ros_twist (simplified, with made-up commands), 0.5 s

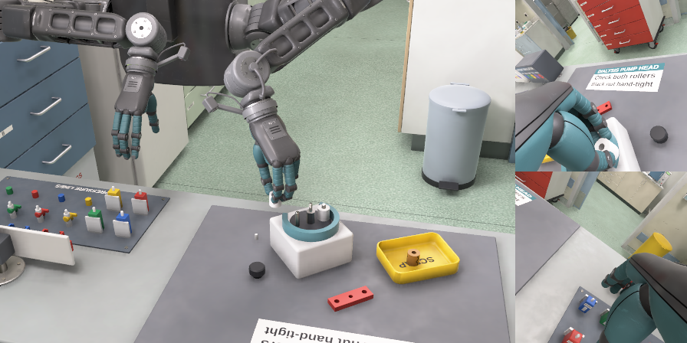R 451 90 177, 0 0 -100, 100 0 0, 96, tips 15 -12 123, 21 106 124, 4 106 125, -13 107 122. L 553 396 153, 0 0 -100, -67 -74 0, 14, tips 16 -33 125, 23 -62 125, 6 -63 126, -10 -42 59. Camera 1470 642 753, -83 -25 -50, -27 96 -3

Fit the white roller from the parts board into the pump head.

right_twist: {linear: {x: 0.000, y: 0.000, z: 0.000}, angular: {x: 0.00, y: 0.00, z: 0.00}}
right_gripper: {position: 0.096}
right_thumb: {thumb_x: 0.000, thumb_y: 0.000, thumb_z: 0.000}
right_index: {index_x: 0.000, index_y: 0.000, index_z: 0.000}
right_middle: {middle_x: 0.000, middle_y: 0.000, middle_z: 0.000}
right_ring: {ring_x: 0.000, ring_y: 0.000, ring_z: 0.000}
left_twist: {linear: {x: 0.009, y: 0.073, z: 0.000}, angular: {x: -0.02, y: 0.00, z: 0.12}}
left_gripper: {position: 0.000}
left_thumb: {thumb_x: -0.003, thumb_y: 0.002, thumb_z: 0.000}
left_index: {index_x: 0.000, index_y: 0.000, index_z: 0.000}
left_middle: {middle_x: 0.000, middle_y: 0.000, middle_z: 0.000}
left_ring: {ring_x: 0.000, ring_y: 0.000, ring_z: 0.000}
